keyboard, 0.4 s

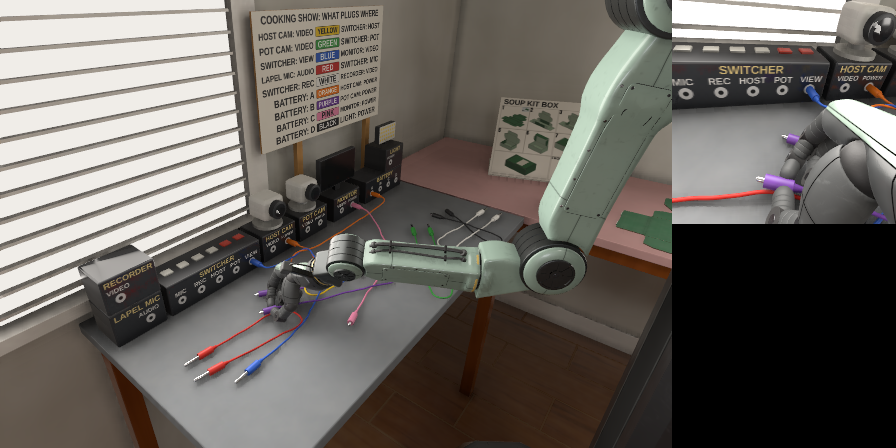R -137 627 732, -44 88 -16, -34 0 94, 0, tips 22 41 128, 25 66 129, 8 52 85, -13 48 75. Base. Camera 635, 0 48 88, 100 -1 0

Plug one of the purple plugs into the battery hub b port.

> r17 thumb 0 -8 5 index -1 6 4 middle 0 0 -5 ring 0 1 -4
